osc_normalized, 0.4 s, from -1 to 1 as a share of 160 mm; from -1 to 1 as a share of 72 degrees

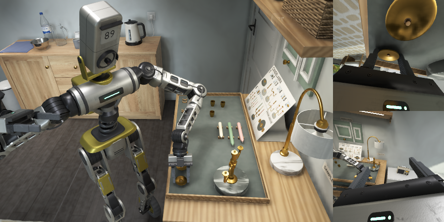R 260 -298 521, 69 72 -7, 69 -63 36, 110. L 408 121 28, 38 -33 -87, 65 76 0, 55. Base. Camera 992 -391 983, -64 50 -58, 64 76 -6

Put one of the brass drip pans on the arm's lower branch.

[0.000, 0.000, 0.000, 0.000, 0.000, 0.000, -1.00, 0.089, 0.191, 0.219, 0.003, 0.007, 0.050, 0.19, 0.000, 0.000, 0.000]
